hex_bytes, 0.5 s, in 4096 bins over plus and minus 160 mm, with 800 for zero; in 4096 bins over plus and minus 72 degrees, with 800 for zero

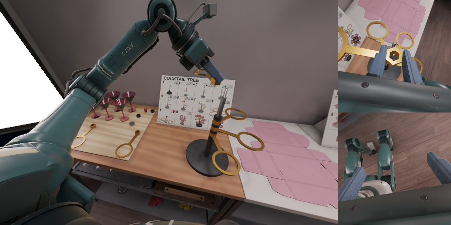R 305 190 -26, 0 100 0, 90 0 -43, 110. L 141 100 339, 75 66 2, 2 0 -100, 27. Base. Head 25 34. Camera 496, 0 56 83, 100 0 0

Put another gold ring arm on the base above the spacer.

8008008008008008000007D17FEA9780680B7F4FFF800800800800800
